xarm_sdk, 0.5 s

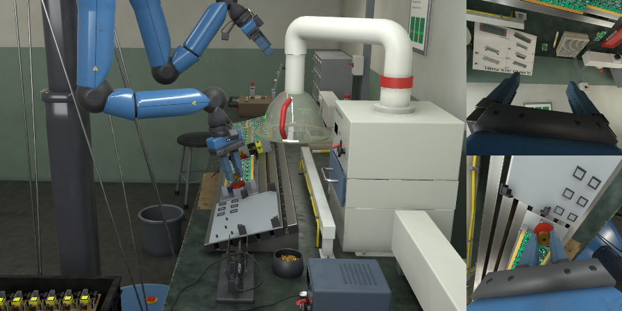R 401 -146 112, 26 -1 -96, -78 -58 -21, 24. L 502 323 428, 64 16 -75, -6 98 16, 94. Base. Camera 452 -1659 608, -3 96 -28, 100 4 0
right.set_servo_cartesian([400.6, -145.9, 112.0, -167.7, -9.2, -55.3])
right.set_gripper_position(218)
left.set_servo_cartesian([501.7, 323.1, 428.2, 167.8, 39.8, 175.6])
left.set_gripper_position(850)
base.move(0.0, 0.0, 0.0)

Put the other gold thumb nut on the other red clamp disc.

right.set_servo_cartesian([402.5, -145.6, 105.1, -167.8, -9.2, -55.4])
right.set_gripper_position(0)
base.move(0.1, 0.1, 0.0)
